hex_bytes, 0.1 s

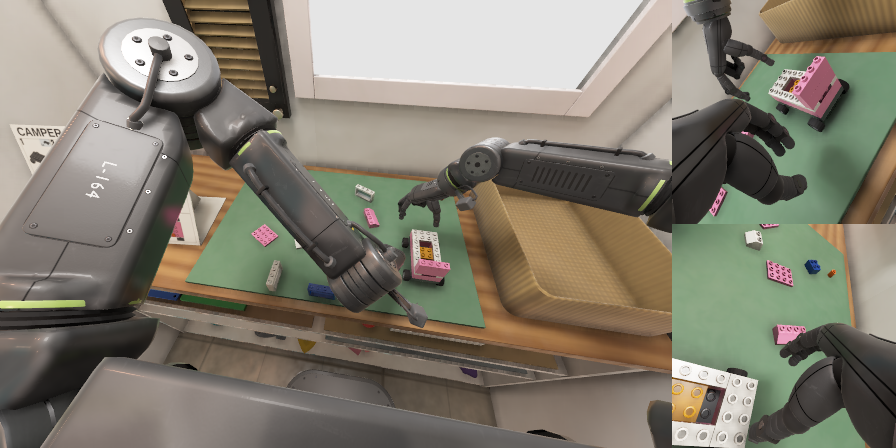R 210 435 364, 16 98 -10, -84 18 51, 71, tips 13 -2 105, 20 82 106, 6 81 106, -8 34 56, -18 33 50. L 102 425 195, 3 100 -1, -54 1 -84, 28, tips 13 -19 104, 20 -59 105, 6 -60 105, -8 -34 56, -18 -32 49. Base. Head 8 51. Camera 539, 0 78 62, 100 0 0

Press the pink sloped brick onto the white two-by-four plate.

8208D68167B08289691308008008008008008008008008008008008008008008007F980E8047FC7F980BA87800800800800800800800800800800800800800800800800800800800800
